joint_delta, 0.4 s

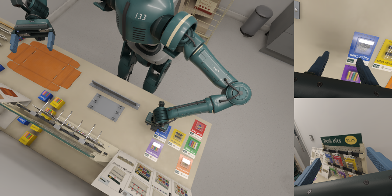R joints 83 76 -82 127 33 -1 -125, 483 -149 411, 65 76 1, 76 -65 1, 110. L joints 63 82 -89 121 73 -70 55, 324 359 66, -1 -1 -100, -22 97 0, 66. Torso joints 436. Base. Camera 542 391 878, -36 -19 -91, -63 77 9

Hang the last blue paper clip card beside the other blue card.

L480536495417618460352500
